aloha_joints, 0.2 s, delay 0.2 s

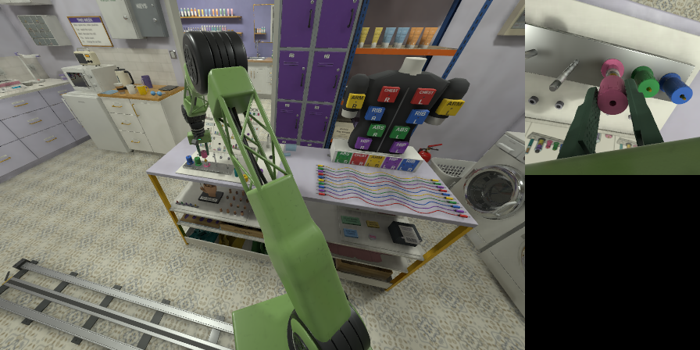R joints -17 42 86 0 53 -162, 908 264 947, 1 0 -100, 0 100 0, 31. Torso joints 564. Base. Head -16 40. Camera 22 172 1495, 74 -21 -64, -27 -96 0
[-0.302, 0.725, 1.494, -0.002, 0.918, -2.834, 0.30, 0.564, 0.000, 0.000, 0.000, -0.273, 0.697]

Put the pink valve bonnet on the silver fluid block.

[-0.302, 0.731, 1.495, -0.002, 0.908, -2.833, 0.27, 0.564, 0.000, 0.000, 0.000, -0.274, 0.697]
